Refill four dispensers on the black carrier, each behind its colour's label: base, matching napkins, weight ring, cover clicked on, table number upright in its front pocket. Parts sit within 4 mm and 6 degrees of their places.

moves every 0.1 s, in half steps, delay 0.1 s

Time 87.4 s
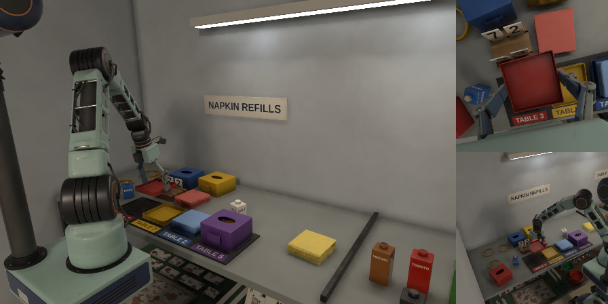C515 R415614553512598517581500442119e406495469

R428554488
R447552491
R469540495
R485526498
R496512498
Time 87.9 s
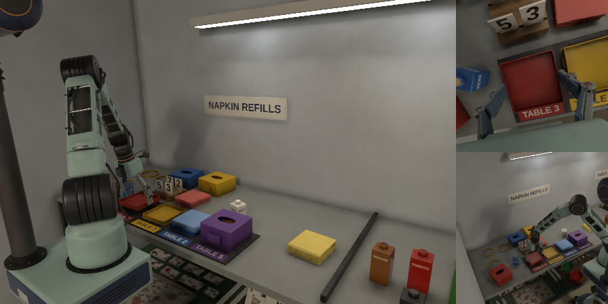C515 R400627551513598516581499441119e396500473

hold
hold
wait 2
R501506502
R501514502
R500516500500502500500
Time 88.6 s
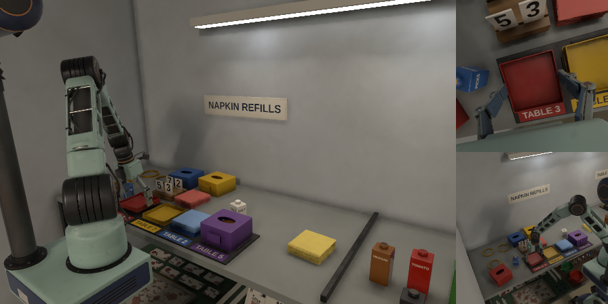C515 R400628550512598516581500441119e396501474

R500512500
R500508500
hold
hold
R502500499500500500510
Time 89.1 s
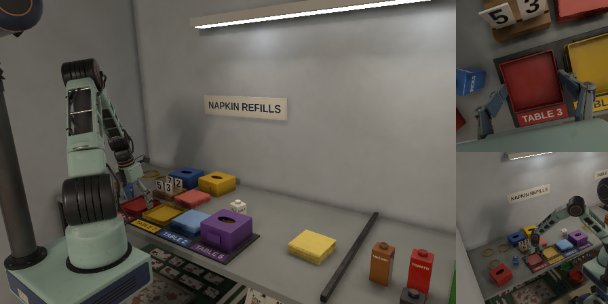C515 R400631550512598516580500441119e395502475

hold
R500500500
hold
hold
hold
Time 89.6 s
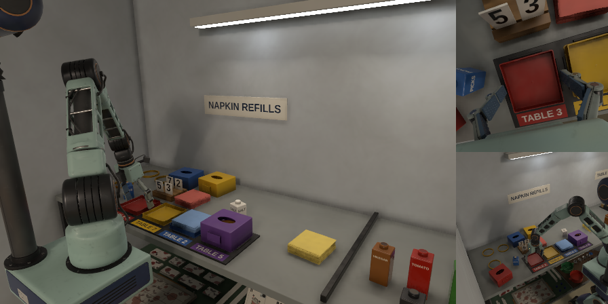C515 R400631550512598516580500440129e395502475

R503484503500494500500
R505468509500486500460
R511454522497466503460e533486492
R515448535493448504460
R521452542491436502460
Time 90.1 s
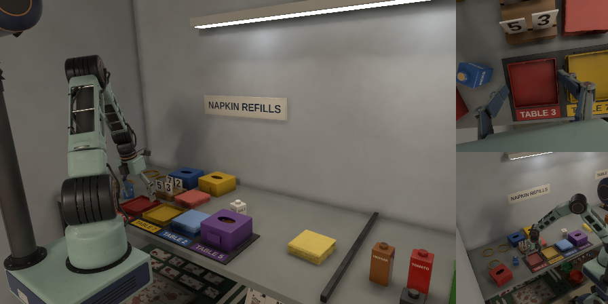C515 R401624554509598517590500456113e399500474

R523458547491432502460
R524466545490432501460
R524468545490430501460
R524470545492430499461
R524470545490430498500
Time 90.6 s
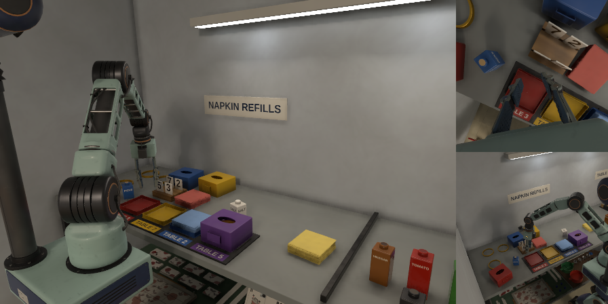C515 R407613566498600510598500519041e414503480

R521472545492430497500
R523476544493432495500
R520484538495440494500
R516496534496450495500
R510510523497466497500
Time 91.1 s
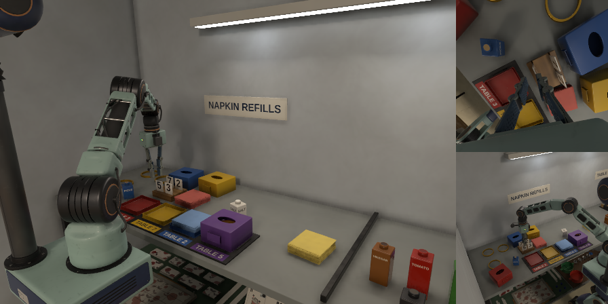C515 R413607577499600501570500572024e421515490

R508516515499480498500
R502510506500490497500
hold
R500500500
hold
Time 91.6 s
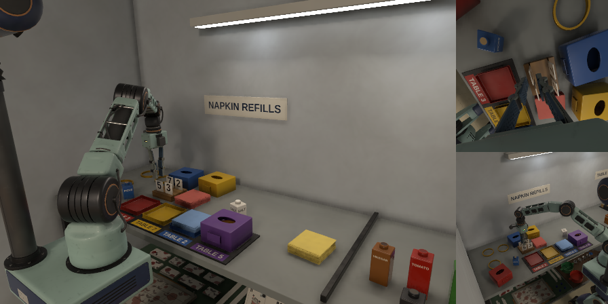C515 R414609580500600500559500580024e421521494

hold
hold
R500508497498498501500
R500520494
R500532494
R500536497
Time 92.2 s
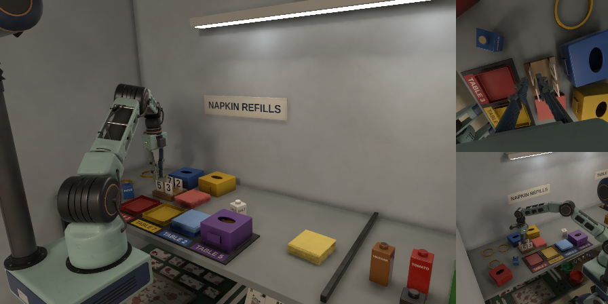C515 R415611579500600500559500581024e422521494

R502532499
R502520499
R500506500
hold
R500500500500498500476
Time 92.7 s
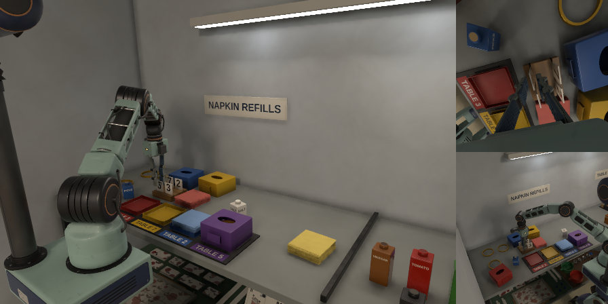C515 R415618579500600500559500581024e422523495

hold
R500500500
hold
hold
hold
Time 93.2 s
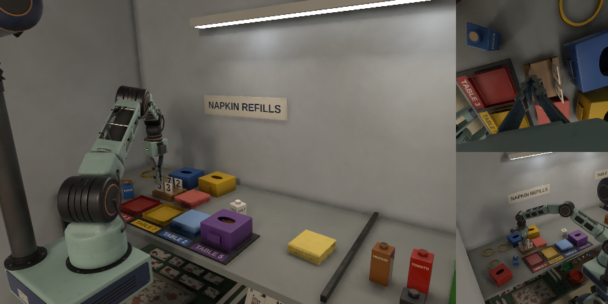C515 R415618579500600500558500581002e422523495

hold
hold
hold
hold
R500482500
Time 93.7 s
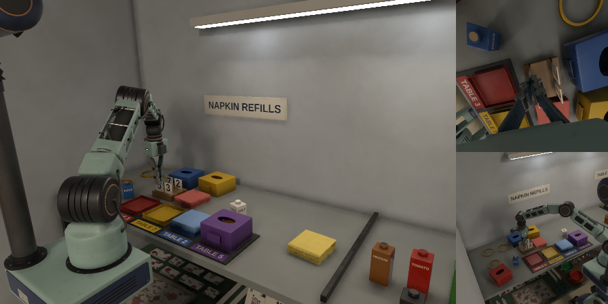C515 R415618579500600500558500581002e422523495

R500462500
R500432500
R503414497
R509418486
R518444469
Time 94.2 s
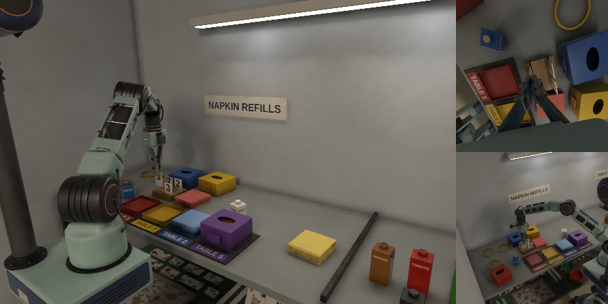C515 R415604579500600500558500581002e422519492

R533468444
R545488421
R553496408
R556498403
R557500404
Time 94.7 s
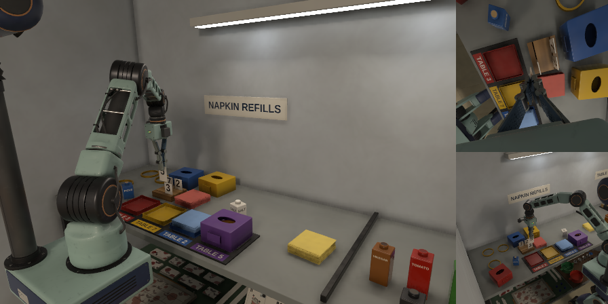C515 R425596562500600501558500581002e427502477

R557502402
R554500404498502501500
R556500403
R556500403
R556500403
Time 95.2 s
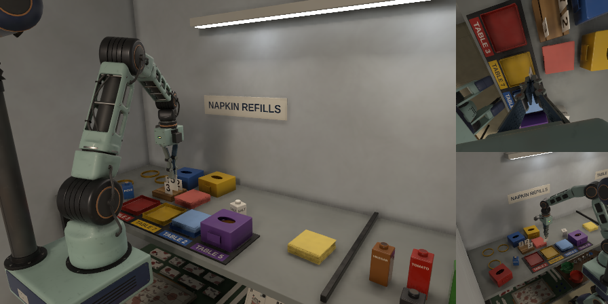C515 R440596536499600501559500581002e430489457

R556500406
R557500404
R557500402
R557500402
R556500403
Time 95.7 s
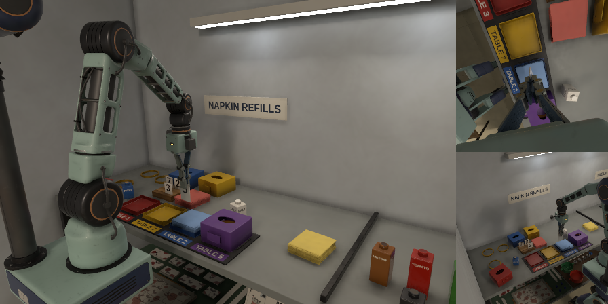C515 R455597510499600501559500581002e428482439

R556500406
R557500404
R556500406
R554502407
R548506418
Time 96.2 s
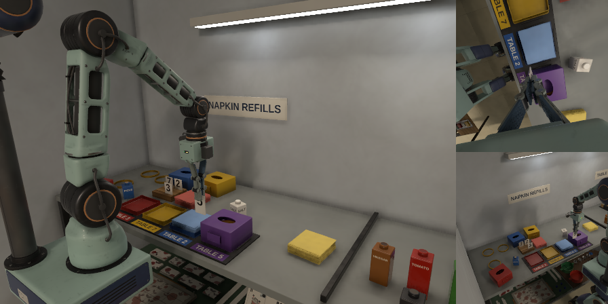C515 R471597484499600501559500581002e423480427

R537522436
R524538460
R513540481
R503528495
R499516498
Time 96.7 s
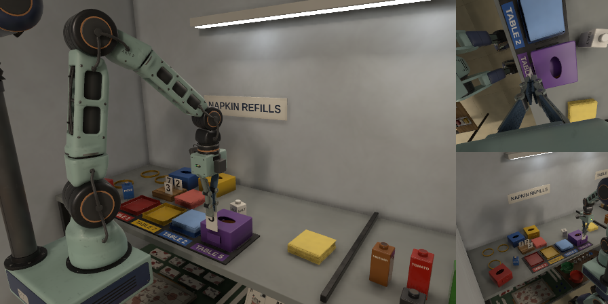C515 R480603469499600500559500581002e425480426

hold
hold
hold
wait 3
R503500503
R504500507
